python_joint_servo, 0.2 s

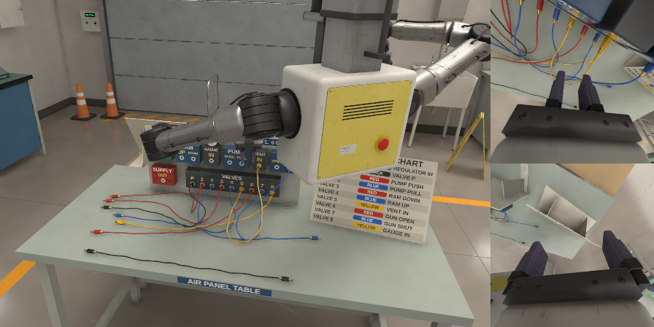R joints 8 114 8 127 119 -88 37, 326 -402 525, 0 0 -100, 0 -100 0, 94. L joints 61 36 -78 130 63 -98 68, 373 102 255, 10 -4 -99, -34 -94 0, 26. Torso joints 523. Base. Camera -764 652 828, 82 -39 -43, -42 -91 3
right.servo_j([0.144, 1.994, 0.145, 2.214, 2.081, -1.544, 0.638])
right.gripper.move(0.094)
left.servo_j([1.065, 0.629, -1.361, 2.266, 1.095, -1.711, 1.194])
left.gripper.move(0.026)
torso.move(0.523)
base.move(0.000, 0.000, 0.000)

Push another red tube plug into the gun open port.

right.servo_j([0.143, 1.995, 0.146, 2.214, 2.081, -1.544, 0.638])
left.servo_j([1.060, 0.767, -1.292, 2.306, 1.149, -1.715, 1.259])
